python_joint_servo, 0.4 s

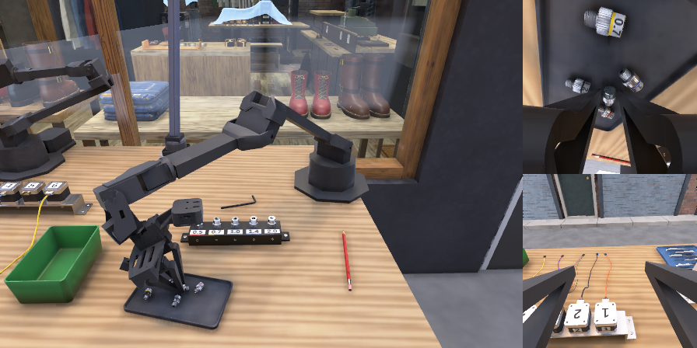R joints -72 -69 164 75 77 86, 268 -488 210, 96 10 -27, 12 -99 4, 66. L joints 42 58 39 -18 102 146, 488 170 20, -3 44 -90, -97 -24 -9, 17. Camera 889 355 476, -87 -9 -48, -10 99 1
right.servo_j([-1.251, -1.202, 2.858, 1.305, 1.343, 1.508])
right.gripper.move(0.066)
left.servo_j([0.732, 1.006, 0.682, -0.322, 1.780, 2.551])
left.gripper.move(0.017)

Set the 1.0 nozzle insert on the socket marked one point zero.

left.servo_j([0.732, 1.012, 0.674, -0.322, 1.789, 2.547])
left.gripper.move(0.007)
